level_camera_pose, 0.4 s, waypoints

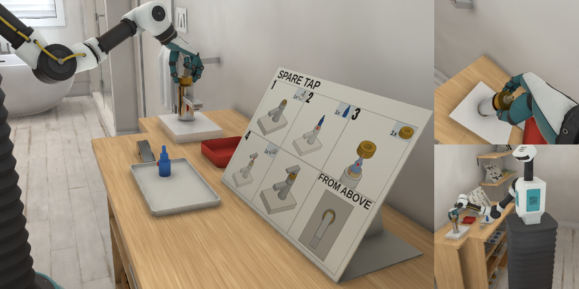R -101 269 1346, 0 100 -1, 89 0 46, 42, tips 16 18 124, 24 74 125, 6 75 125, -10 41 57, -22 41 51. Base. Camera 1286, 0 34 94, 100 0 0
R475567587500600499589500546042t500500500i500500500m500500500r500500500l500500500 B500500500

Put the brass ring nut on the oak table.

R475567587500600500523500597026t500512498i499494499m500493498r500501499
